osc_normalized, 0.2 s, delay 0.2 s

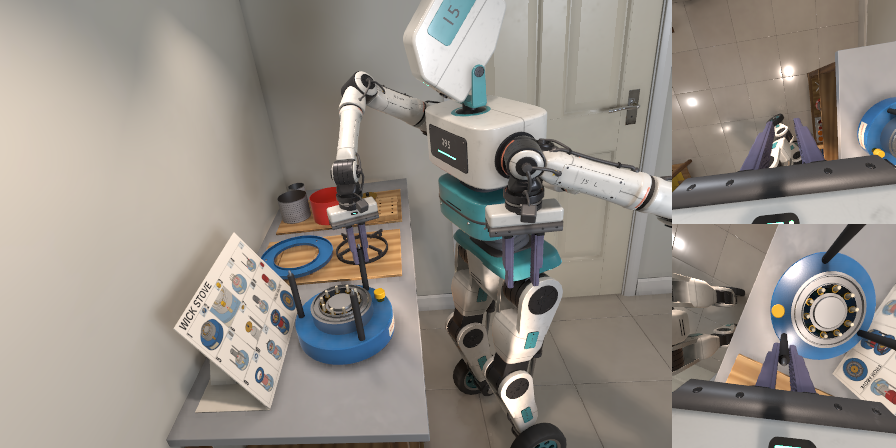R 447 27 170, 0 0 -100, 100 -7 0, 17. L 221 420 257, 0 0 -100, 92 -39 0, 37. Base. Camera 700 1055 829, -17 -87 -45, -94 28 -18

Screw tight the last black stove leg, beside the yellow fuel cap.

[0.001, 0.001, 0.006, 0.002, 0.000, -0.027, 0.50, 0.000, 0.000, 0.000, 0.000, 0.000, 0.000, 0.42, 0.000, 0.000, 0.000]
